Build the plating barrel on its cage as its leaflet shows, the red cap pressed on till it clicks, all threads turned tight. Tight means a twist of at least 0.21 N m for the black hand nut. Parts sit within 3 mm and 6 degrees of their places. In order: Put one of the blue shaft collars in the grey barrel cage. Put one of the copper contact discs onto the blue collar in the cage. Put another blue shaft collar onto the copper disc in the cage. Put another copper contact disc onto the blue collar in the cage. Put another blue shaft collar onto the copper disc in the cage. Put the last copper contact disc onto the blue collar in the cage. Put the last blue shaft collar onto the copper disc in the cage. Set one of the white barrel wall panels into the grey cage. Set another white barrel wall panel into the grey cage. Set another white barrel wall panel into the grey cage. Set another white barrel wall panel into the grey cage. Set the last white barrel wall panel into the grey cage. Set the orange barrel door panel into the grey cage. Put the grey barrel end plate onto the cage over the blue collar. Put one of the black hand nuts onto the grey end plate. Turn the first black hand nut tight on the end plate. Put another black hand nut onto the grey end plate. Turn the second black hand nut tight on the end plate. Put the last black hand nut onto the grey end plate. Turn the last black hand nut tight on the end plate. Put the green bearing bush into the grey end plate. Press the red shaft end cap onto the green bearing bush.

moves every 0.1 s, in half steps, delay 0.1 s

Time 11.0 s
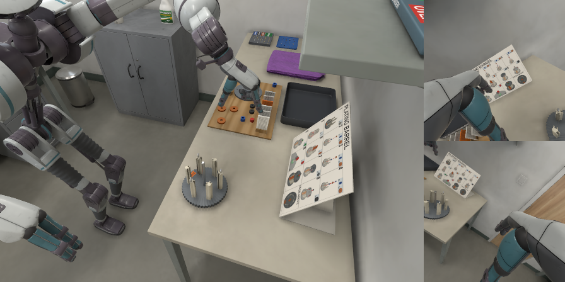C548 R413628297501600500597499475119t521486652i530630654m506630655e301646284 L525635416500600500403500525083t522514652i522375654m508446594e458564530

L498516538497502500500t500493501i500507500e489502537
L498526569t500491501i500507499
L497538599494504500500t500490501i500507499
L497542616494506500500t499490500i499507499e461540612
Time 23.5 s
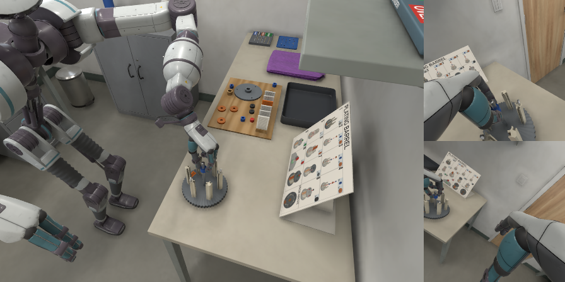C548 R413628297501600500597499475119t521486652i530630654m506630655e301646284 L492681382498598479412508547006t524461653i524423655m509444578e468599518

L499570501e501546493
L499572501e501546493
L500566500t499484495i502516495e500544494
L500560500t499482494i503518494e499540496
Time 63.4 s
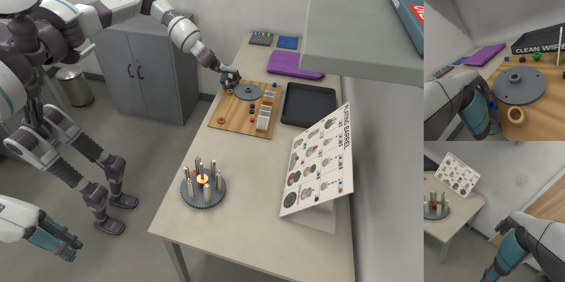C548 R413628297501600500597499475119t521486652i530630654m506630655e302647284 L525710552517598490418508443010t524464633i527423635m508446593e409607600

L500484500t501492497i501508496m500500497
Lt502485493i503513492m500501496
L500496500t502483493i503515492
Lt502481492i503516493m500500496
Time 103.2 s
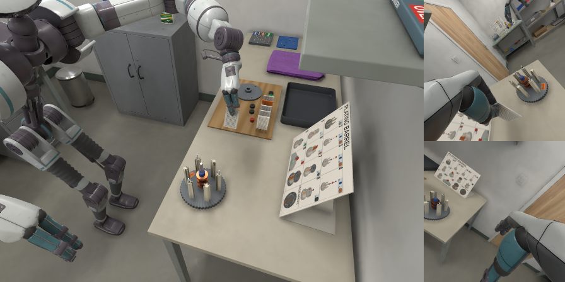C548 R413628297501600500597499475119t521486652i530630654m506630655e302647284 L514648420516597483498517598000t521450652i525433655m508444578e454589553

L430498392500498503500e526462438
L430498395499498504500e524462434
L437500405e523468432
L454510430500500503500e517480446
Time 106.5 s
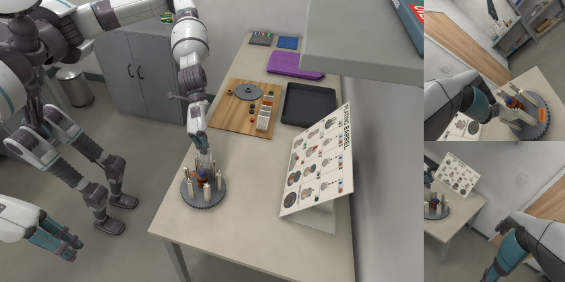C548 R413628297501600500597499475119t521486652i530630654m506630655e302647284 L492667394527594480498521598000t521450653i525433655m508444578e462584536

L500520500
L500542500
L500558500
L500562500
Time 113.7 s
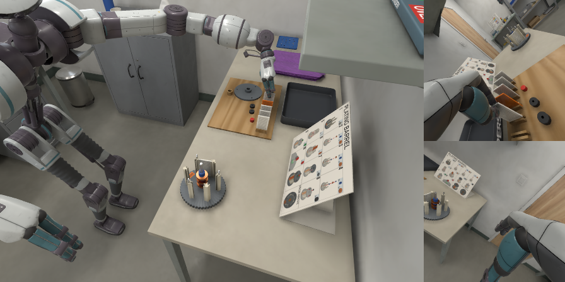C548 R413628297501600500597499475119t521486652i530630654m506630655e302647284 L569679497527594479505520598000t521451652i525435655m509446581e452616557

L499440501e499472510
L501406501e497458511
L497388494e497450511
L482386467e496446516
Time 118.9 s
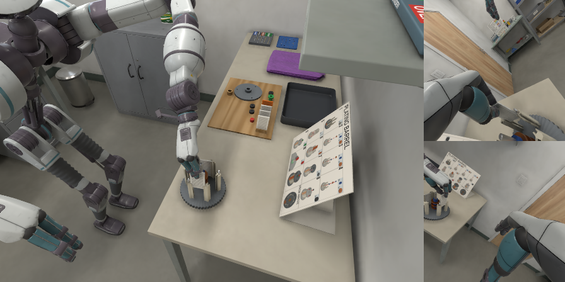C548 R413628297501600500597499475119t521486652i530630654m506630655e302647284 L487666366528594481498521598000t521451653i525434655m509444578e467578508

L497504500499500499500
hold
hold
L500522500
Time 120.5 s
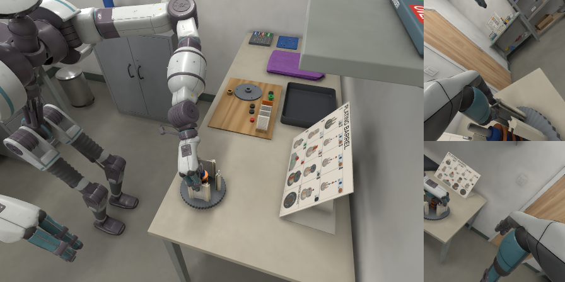C548 R413628297501600500597499475119t521486652i530630654m506630655e302647284 L486684366529594480498521598000t521454653i525431655m509444578e469595508

Lt501508500i499491499m500501505
Lt500504500i499494500m500501509
L500496500i500498500m500500505
L500476500t500499500i500501501
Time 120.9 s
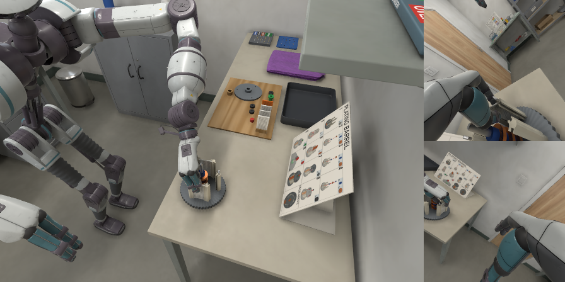C548 R413628297501600500597499475119t521486652i530630654m506630655e302647284 L486684366529594480498521598006t521460653i524423654m509445586e469595508

L500450500m500500503
L500416500e490416499
L504396504500496500500m500500503
L518400521501478501500m500500503
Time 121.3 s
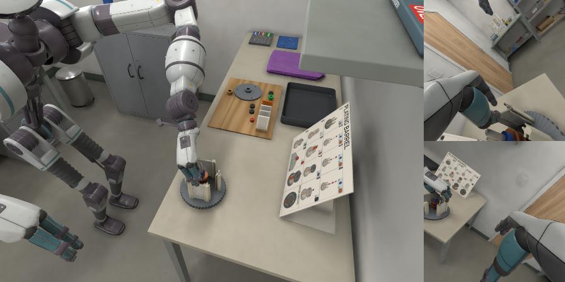C548 R413628297501600500597499475119t521486652i530630654m506630655e302647284 L487667367530593480497522598004t521460653i524425655m509445589e467581509

L534426545501456504500e491478540
Re499500499 L549464561501438504500m500500502e496512541
L559498571500428503500m500500502e501534530
L560516572500426503500e503532517
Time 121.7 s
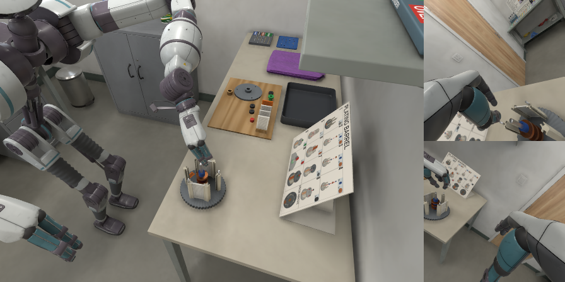C548 R413628297501600500597499475119t521486652i530630654m506630655e302647284 L496659380532595494457520588004t521460653i524425655m509445592e466582518

L562516571500424503500e503520503
L562516571500424503500e504516490
L562520574500424503500e506518483
L562518574500424500500e506512477
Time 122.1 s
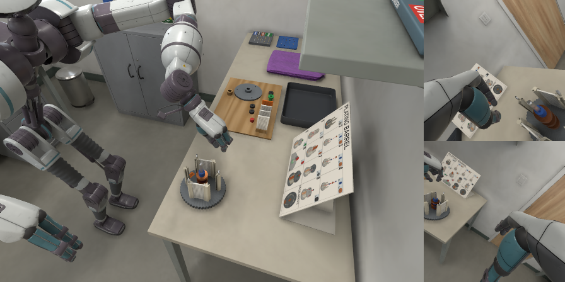C548 R413628297501600500597499475119t521486652i530630654m506630655e302647284 L509662396527596509416519552004t521460653i524425655m509445593e467586518

L563514572500424500500e506508472
L563520575500424500500e507518468
L563520575500422500500e507522470
L563518575500424500500e507524468
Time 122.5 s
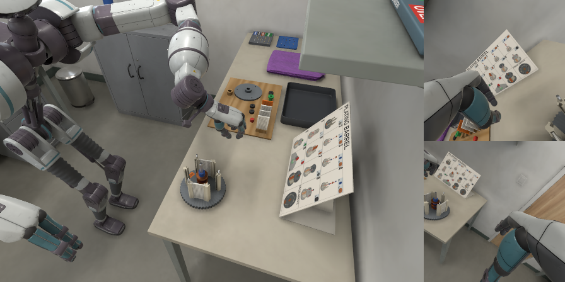C548 R413628297501600500597499475119t521486652i530630654m506630655e302647284 L522665413517597519402518498004t521460653i524425655m509445593e468590513

L563518575500424500500e507526465
L565518577499424499500e506524466
L566516578499424499500e506528463
L563518578499424499500e506532460
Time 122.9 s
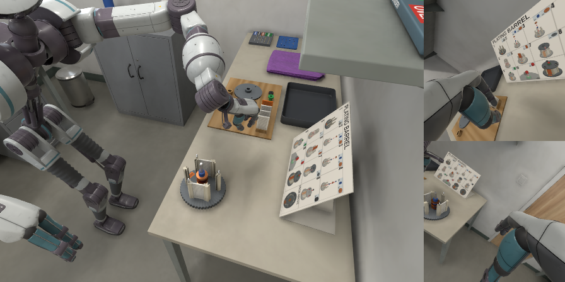C548 R413628297501600500597499475119t521486652i530630654m506630655e302647284 L535669430505597522418516446004t521460653i524425655m509445593e469595508

L563520578500424497500e504532456
L563520578500424497500e503514446
L562520579500426497500e503496435
L560516575501430496500e500510432
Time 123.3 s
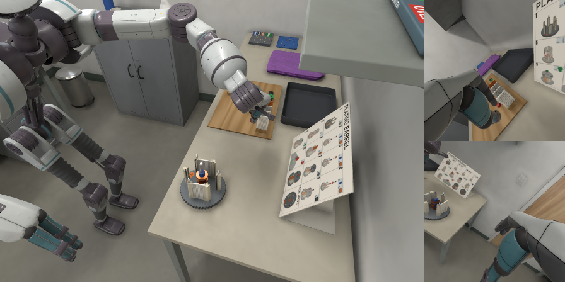C548 R413628297501600500597499475119t521486652i530630654m506630655e302647284 L548673447493598520460515410004t521460653i524425655m509445593e470598497

L556516568500436494500e500532432
L539524551501452496500
L522532531503472497500
L511524514501486499500
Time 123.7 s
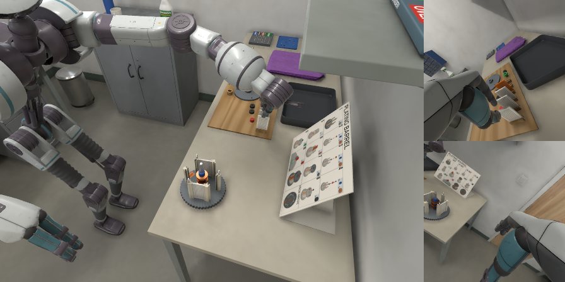C548 R413628297501600500597499475119t521486652i530630654m506630655e302647284 L557677458488598516495515401004t521460653i524425655m509445593e469606486

hold
L500500500
hold
hold
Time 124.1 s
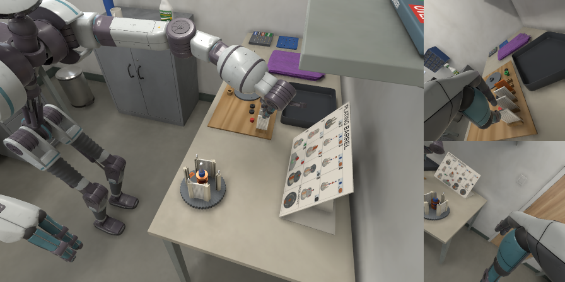C548 R413628297501600500597499475119t521486652i530630654m506630655e302647284 L557678458488598516497516401004t521460653i524425655m509445593e469607484

hold
hold
L500516500501502499500
L501532501
L501536501
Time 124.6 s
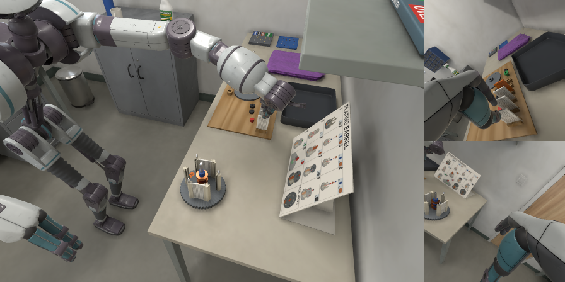C548 R413628297501600500597499475119t521486652i530630654m506630655e302647284 L557681458489598517496516401004t521460653i524425655m509445593e469609484

L503528500t500499500i500502500
L501518499t500496500i501505500
L500510500i501506500
Lt500496500i501506500
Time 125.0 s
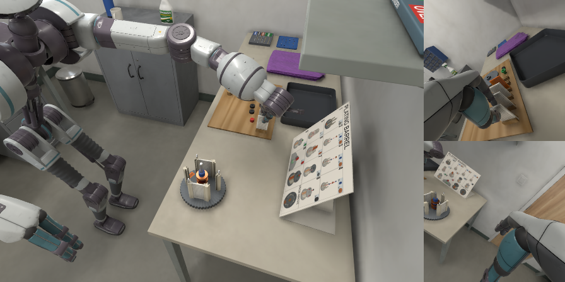C548 R413628297501600500597499475119t521486652i530630654m506630655e302647284 L558686458489598517496516401001t521458653i524428655m509445593e469612482

Lt500496500i500506500
Li500505500
Lt500496500
L500492500t500495498i501509497m500500499
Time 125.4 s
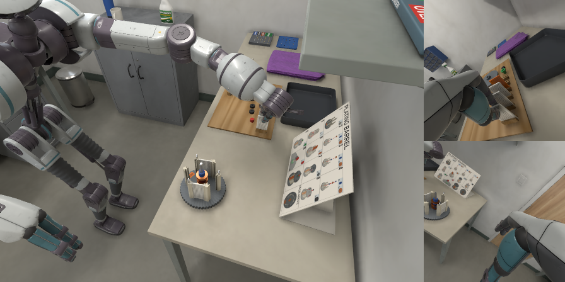C548 R413628297501600500597499475119t521486652i530630654m506630655e302647284 L558686459489598517496516401000t521454653i525433656m509445593e469612483

L500484500t502481493i504520492m500500496
Lt504469486i506530485
Lt505464484i506530484m500500496
L499500499t505462483i505532483m500500496
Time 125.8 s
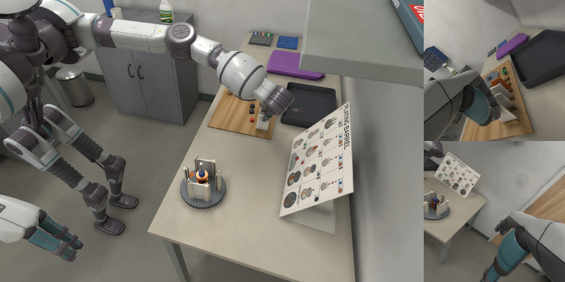C548 R413628297501600500597499475119t521486652i530630654m506630655e302647284 L557684459489598517496516401000t522454653i526437655m509445589e469611483

Lt505464484m500500496
L500498500m500500496
L500492500
L500486500i507535482m500500496
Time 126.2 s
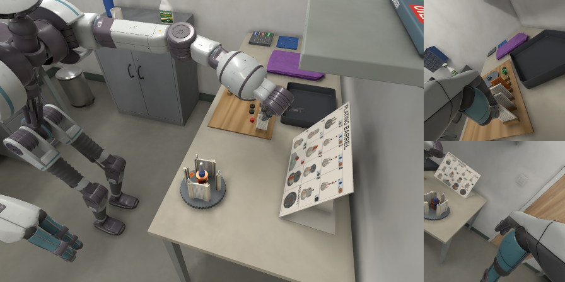C548 R413628297501600500597499475119t521486652i530630654m506630655e302647284 L557684458489598517496516401000t520452652i525436655m509445585e469610484

L500478500
L499470499t506466485m500500496
L496456493499502499500
L487448484499506499500m500499498e503456523
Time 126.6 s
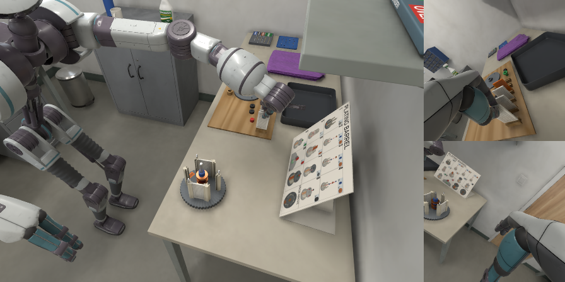C548 R413628297501600500597499475119t521486652i530630654m506630655e302647284 L557678458489598517496516401000t520452653i525436655m509445580e469606486

L463446455499518499500e501432530
L440448422497530497500e498408524
L423456405496536496500e497416517
L417460399494538497500e494436514
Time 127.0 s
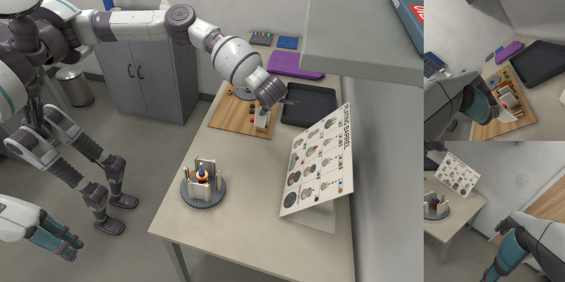C548 R413628297501600500597499475119t521486652i530630654m506630655e302647284 L548667446495598517480515403000t520452653i525436655m509444579e469589491

L416466395494540500500t507465484e492442500
L418466395493540499500e489432483
L418464395493538499500e487436479
L416464395493538499500e487452479
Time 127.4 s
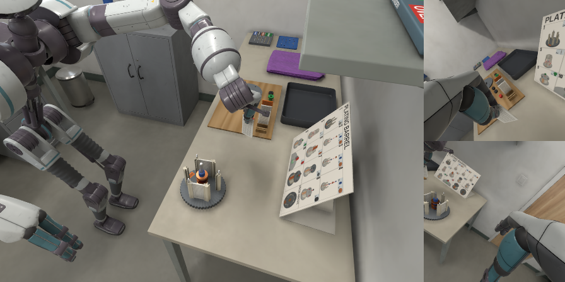C548 R413628297501600500597499475119t521486652i530630654m506630655e302647284 L531660424502599514453513413000t521452653i525436655m509444579e467576489

L416464395493540499500e489462477
L417466396494540500500e489468474
L423462399493540501500e489470472
L425470402493538501500e489474472
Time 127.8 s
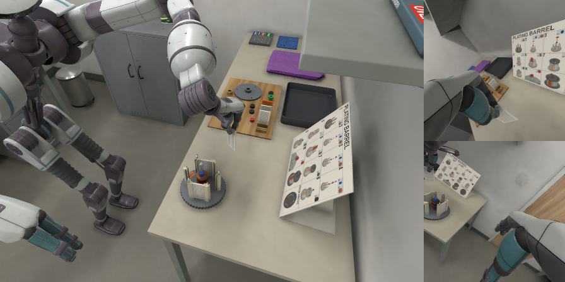C548 R413628297501600500597499475119t521486652i530630654m506630655e302647284 L513652401507599509430511430000t521452653i525436655m509444579e464568483

L441486426494528500500
L462502450494518500500
L483512477
L497506494499504501500
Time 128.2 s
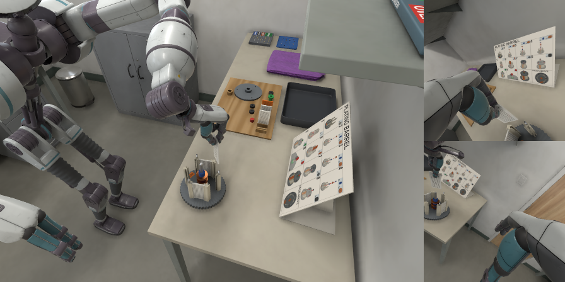C548 R413628297501600500597499475119t521486652i530630654m506630655e302647284 L502650387509600504418509444000t521452653i525436655m509444579e463567479

hold
hold
Lt508465484
hold
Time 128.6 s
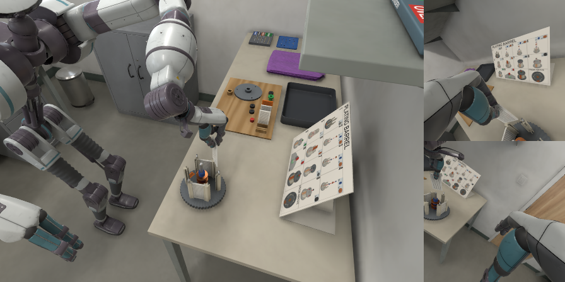C548 R413628297501600500597499475119t521486652i530630654m506630655e302647284 L502650387508600503417509444000t521452653i525436655m509444579e463567479

hold
hold
L499514496501496496500
L497526492503494492500
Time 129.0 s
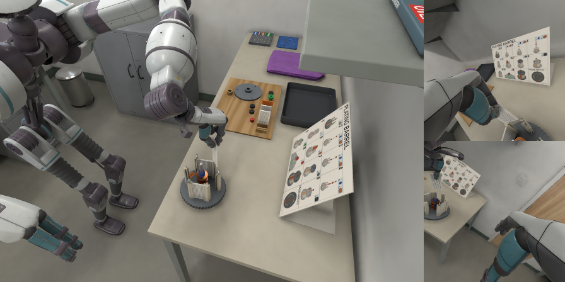C548 R413628297501600500597499475119t521486652i530630654m506630655e302647284 L502651387509599504418510443000t521452653i525436655m509444579e463568478

L499530490
L500522494e499504487
L500518500e500504494
L500512503
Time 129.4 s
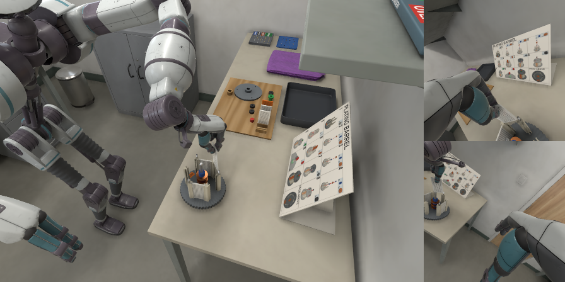C548 R413628297501600500597499475119t521486652i530630654m506630655e302647284 L502657385512599505419512442000t521452653i525436655m509444579e464570475

L500508506
L499506507
L497506506
L499506501
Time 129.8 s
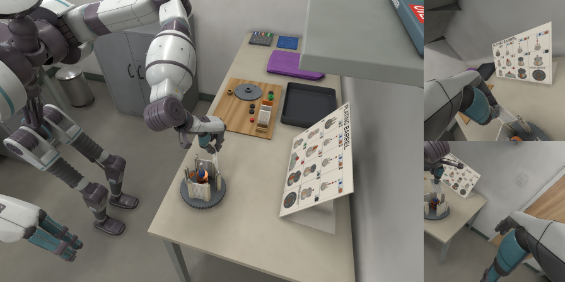C548 R413628297501600500597499475119t521486652i530630654m506630655e302647284 L501658387512599505419512442000t521452653i525436655m509444579e464571476

L501510496504500501500
L503514489510500504500
L504522484514500506500t509465484i507534483
L506526480516500504500
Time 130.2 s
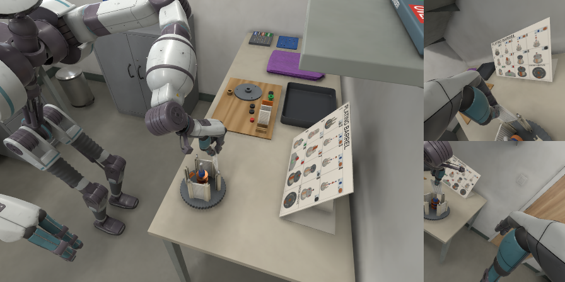C548 R413628297501600500597499475119t521486652i530630654m506630655e302647284 L502661385509599511419514443000t521452653i525435655m509444579e464574471

L506526483514500503500
L503524489510500501500
L500514497
L500504500
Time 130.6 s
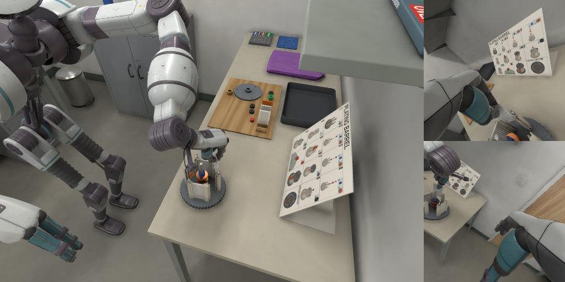C548 R413628297501600500597499475119t521486652i530630654m506630655e302647284 L503666383507598518419517444000t521452653i525435655m509444579e463577464

hold
L500500500
L500504500e499496499
L500522500e500506497
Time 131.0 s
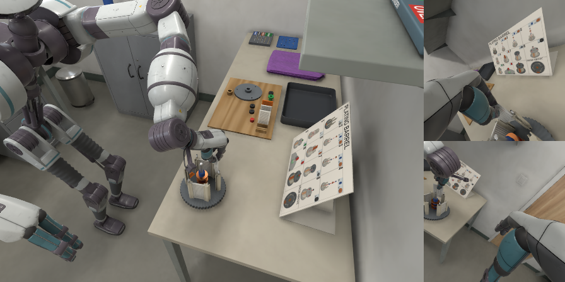C548 R413628297501600500597499475119t521486652i530630654m506630655e302647284 L503667383508598518419517444000t521452653i525435655m509444579e463577464

L500540500e501518493
L500558500
L501560499
L499558499
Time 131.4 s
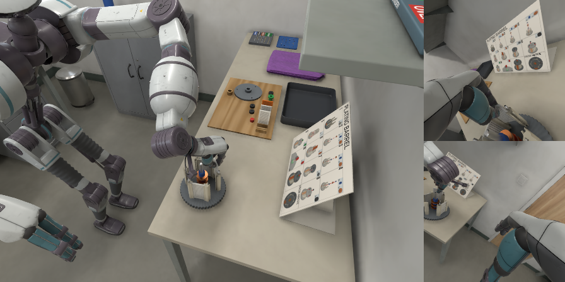C548 R413628297501600500597499475119t521486652i530630654m506630655e302647284 L503677383507598518419517444000t521452653i525435655m509444579e463583462

L499544499t507473489i505526488
L499524499t503491497i502509497
Lt500501500i500499500
L500500500
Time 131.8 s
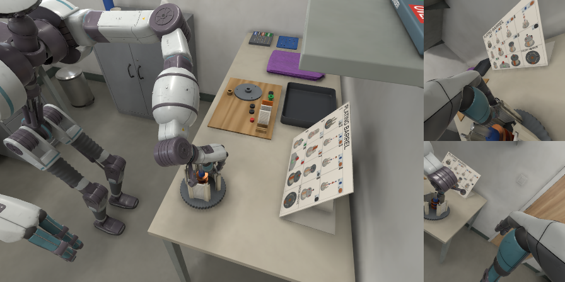C548 R413628297501600500597499475119t521486652i530630654m506630655e302647284 L503683383508598518419517444000t521453653i525434656m509444579e464588461

Lt500501500
Lt501501500i500500499
Lt501503500i500498500
Lt501507500i499492499m500501504
